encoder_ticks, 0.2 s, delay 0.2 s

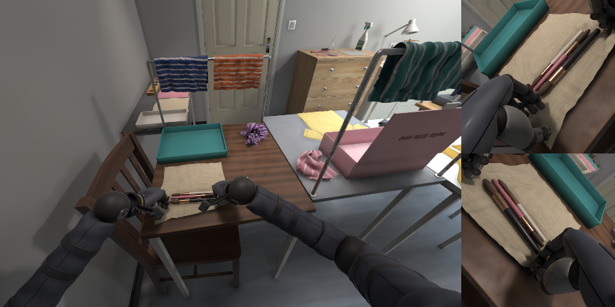R joints 35 22 -51 108 20 -80 37, 524 -39 794, 3 1 -100, 94 33 3, 0, tips 18 50 119, 17 61 125, 5 42 123, -12 48 122, -28 50 109. L joints 23 35 -30 115 31 -74 20, 523 169 803, 5 -2 -100, -94 35 -5, 25, tips 15 -27 124, 21 -67 126, 4 -67 125, -13 -67 122, -28 -69 109. Torso joints 637. Base. Head -9 40. Camera 135 -13 1359, 76 -12 -64, -16 -99 0
2451,2302,1467,3277,2274,1141,2471,0,18,50,119,17,61,125,5,42,123,-12,48,122,-28,50,109,2305,2445,1707,3352,2400,1201,2276,25,15,-27,124,21,-67,126,4,-67,125,-13,-67,122,-28,-69,109,637,0,0,2048,1945,2498

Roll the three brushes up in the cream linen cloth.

2451,2302,1467,3277,2275,1141,2471,0,20,74,104,20,39,116,5,35,119,-12,47,122,-28,51,109,2312,2442,1702,3343,2401,1192,2273,39,15,-20,124,21,-74,126,4,-74,125,-13,-75,122,-28,-77,109,637,0,0,2048,1945,2498
